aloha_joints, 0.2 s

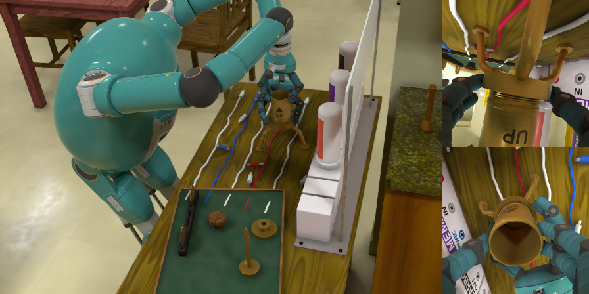R joints 126 37 -73 82 105 -97 -102, 499 19 158, 0 1 -100, -100 7 0, 46, tips 0 -32 145, 12 31 146, -12 30 146. L joints -57 145 67 111 29 10 -17, 497 20 84, 28 -85 -45, 92 37 -14, 71, tips 0 43 147, 12 -40 149, -12 -51 147. Torso joints 407. Base. Camera 901 -1252 1046, -34 71 -62, 93 37 -9
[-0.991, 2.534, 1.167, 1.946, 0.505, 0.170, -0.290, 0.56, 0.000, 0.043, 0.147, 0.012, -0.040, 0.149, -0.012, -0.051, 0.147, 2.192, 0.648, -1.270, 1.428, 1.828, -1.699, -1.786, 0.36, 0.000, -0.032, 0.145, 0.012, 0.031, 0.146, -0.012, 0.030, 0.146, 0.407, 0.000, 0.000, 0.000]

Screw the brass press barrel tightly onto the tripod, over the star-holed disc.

[-1.003, 2.537, 1.173, 1.943, 0.506, 0.168, -0.294, 0.45, 0.000, 0.026, 0.145, 0.012, -0.016, 0.145, -0.012, -0.051, 0.147, 2.210, 0.659, -1.314, 1.440, 1.853, -1.664, -1.319, 0.25, 0.000, 0.001, 0.132, 0.012, 0.003, 0.138, -0.012, 0.003, 0.137, 0.408, 0.000, 0.000, 0.000]
